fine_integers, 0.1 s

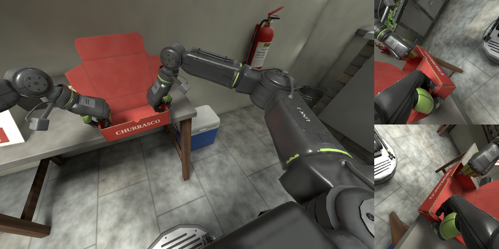R 553 -117 49, 26 -29 -92, -2 95 -31, 0, tips 15 37 122, 16 57 123, 7 45 63, -10 43 56, -22 42 51. L 541 122 51, 27 16 -95, 3 98 17, 0, tips 17 -39 122, 16 -57 124, 7 -45 63, -10 -43 56, -22 -42 50. Base. Camera 96 -29 426, 65 -26 -72, -38 -93 0
55269,-11660,4871,-827,28480,-4463,0,1536,3739,12192,1629,5660,12300,656,4465,6272,-1001,4302,5577,-2196,4200,5105,54127,12217,5144,819,28609,2397,0,1670,-3871,12245,1609,-5697,12422,684,-4538,6273,-989,-4337,5572,-2177,-4202,5039,0,0,0

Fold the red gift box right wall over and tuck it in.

55311,-11893,4815,-528,28659,-3143,0,1995,6584,10797,2018,3557,11304,652,4446,6316,-1013,4330,5565,-2149,4168,5134,54132,12107,5165,831,28607,2420,0,1989,-6854,10655,2172,-2959,11015,681,-4536,6283,-999,-4349,5561,-2215,-4199,5016,1,1,-2
